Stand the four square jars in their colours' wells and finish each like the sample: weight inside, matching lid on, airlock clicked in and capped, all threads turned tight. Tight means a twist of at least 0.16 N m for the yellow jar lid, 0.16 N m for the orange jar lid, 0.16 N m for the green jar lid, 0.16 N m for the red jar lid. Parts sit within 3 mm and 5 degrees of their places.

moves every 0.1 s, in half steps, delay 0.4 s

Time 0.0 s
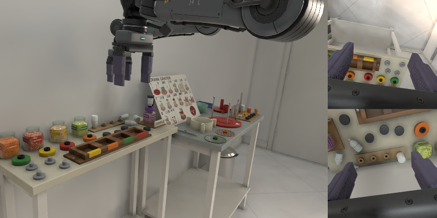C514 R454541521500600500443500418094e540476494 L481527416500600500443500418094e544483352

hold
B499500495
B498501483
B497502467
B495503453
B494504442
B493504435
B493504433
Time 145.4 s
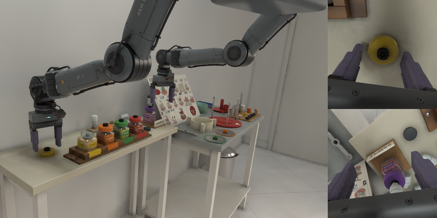C514 R502568548500600500415500447094e572502490 L405596453501600500428501431066e478512409

hold
L500500500500500500460
L502500499500500500460
L500500500500500500460
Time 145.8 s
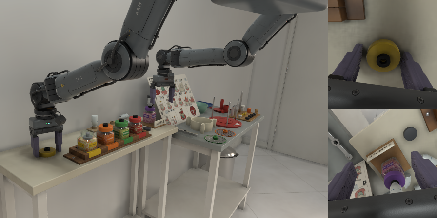C514 R503568548500600500415500447094e572502490 L405600453501600501428501431066e477512410

L500500500
hold
L500500500500500500460
L500500500500500500490
L500500500500500500490
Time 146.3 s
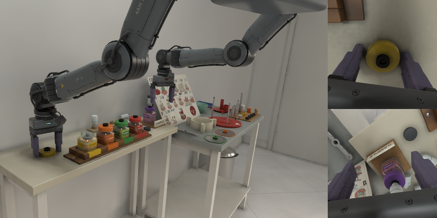C514 R503568548500600500415500447094e572502490 L405600453501600501428501431066e477512410

L500498500500500500490
L500490500
L502478499500492500500
L503462501500456500500
L505448502500418500500
L510442502497396499500
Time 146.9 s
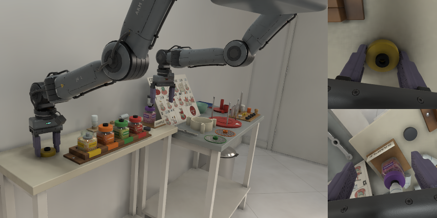C514 R503568548500600500415500447094e572502490 L405600453501600501428501431053e477512410

L516444501497390499500
L523448502499388498500
L533454504499388498500
L543460507497388499500
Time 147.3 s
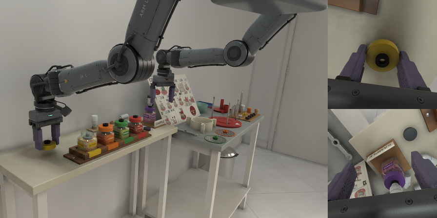C514 R503568548500600500415500447094e572502490 L405592453500600501455501411053e481513410

L549468506497386499500
L554480506499386498500
L556488507499388498500
L556492507497392499500e497504475
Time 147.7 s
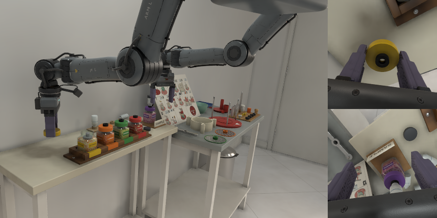C514 R503568548500600500415500447094e572502490 L410580454500600501538501408053e486514411

L554494506497396499500e504506465
L553496504500398500500e510508464
L553498504500398500500e513508467
L545508506499408498500e524506480
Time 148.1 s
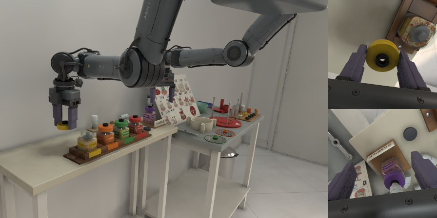C514 R502568548500600500415500447094e571502490 L420575455500600501592500460053e487515407

L533522504499426498500e538506502
L521522503500452500500e534506511
L509512500e516502506
Le503502501
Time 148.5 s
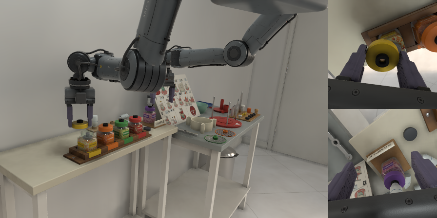C514 R503568548500600500415500447094e572502490 L434573457500600500588500547053e489517399

L498498501500500500500
hold
L500500500
hold
